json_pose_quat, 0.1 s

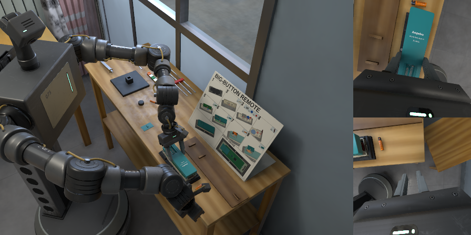R 708 -237 86, 20 28 -94, 80 -59 0, 23. L 588 25 60, 26 -25 -93, -70 -72 0, 55. Base. Camera 766 -790 1133, -15 69 -71, 98 21 0
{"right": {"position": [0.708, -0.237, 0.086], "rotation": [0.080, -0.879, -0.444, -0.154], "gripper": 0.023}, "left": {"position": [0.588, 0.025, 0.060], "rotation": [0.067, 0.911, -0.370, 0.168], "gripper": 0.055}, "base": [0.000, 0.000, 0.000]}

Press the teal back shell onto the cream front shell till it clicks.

{"right": {"position": [0.708, -0.238, 0.086]}, "left": {"position": [0.588, 0.025, 0.059], "gripper": 0.042}}
